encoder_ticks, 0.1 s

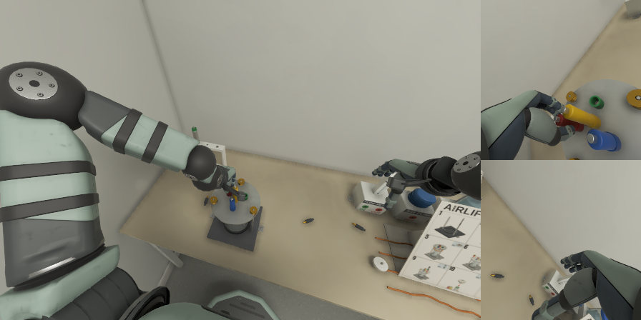R joints 168 44 31 126 51 -7 -20, 455 -248 361, 1 0 -100, 100 0 1, 81, tips 13 -10 103, 18 89 104, 3 90 105, -11 90 102. L joints 138 28 44 135 52 20 5, 440 151 224, -1 1 -100, -100 1 1, 16, tips 12 -25 104, 20 -52 105, 5 -54 105, -8 -37 47. Torso joints 744. Base. Camera 130 21 717, 66 19 -73, 28 -96 0
3961,2545,2403,3485,2633,1963,1825,81,13,-10,103,18,89,104,3,90,105,-11,90,102,3615,2367,2548,3582,2642,2270,2106,16,12,-25,104,20,-52,105,5,-54,105,-8,-37,47,744,0,0,2048

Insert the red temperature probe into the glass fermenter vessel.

3961,2545,2403,3485,2634,1963,1825,81,13,-10,103,18,89,104,3,90,105,-11,90,102,3617,2368,2549,3583,2643,2270,2107,28,12,-18,104,20,-59,105,5,-60,105,-8,-35,51,744,0,0,2048
